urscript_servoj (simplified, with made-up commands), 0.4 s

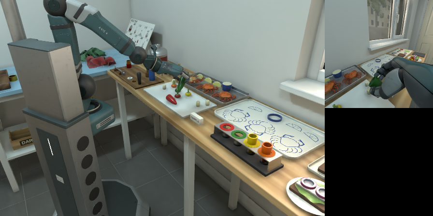R joints 54 -12 145 -11 52, 351 -336 169, 66 -10 -74, -5 -99 10, 28, tips 15 25 125, 24 68 126, 6 69 125. Torso joints 475. Base. Camera -632 -863 605, 74 48 -46, 53 -85 -4
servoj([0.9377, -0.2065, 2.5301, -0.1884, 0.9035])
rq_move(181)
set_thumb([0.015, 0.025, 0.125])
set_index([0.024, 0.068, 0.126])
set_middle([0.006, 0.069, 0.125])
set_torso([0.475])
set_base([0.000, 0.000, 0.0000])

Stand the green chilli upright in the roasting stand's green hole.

servoj([1.0996, -0.0751, 2.5063, -0.4375, 1.0778])
rq_move(220)
set_thumb([0.016, 0.033, 0.123])
set_index([0.023, 0.063, 0.125])
set_middle([0.006, 0.067, 0.125])
set_base([0.000, 0.000, -0.0002])
